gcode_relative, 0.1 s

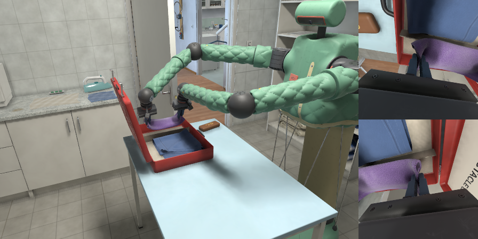R 899 -431 143, -5 -34 -94, 100 -1 -6, 7. L 685 -430 143, 5 -34 -94, 100 0 5, 8. Base. Camera 1218 1010 808, -31 -86 -41, -93 36 -4

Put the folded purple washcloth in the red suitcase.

T1 G91 G1 X-0.3 Y-2.6 Z-0.2 A0.0 B0.0 C0.0 S6.0
T2 G91 G1 X0.3 Y-2.6 Z0.2 A0.0 B0.0 C0.0 S4.7
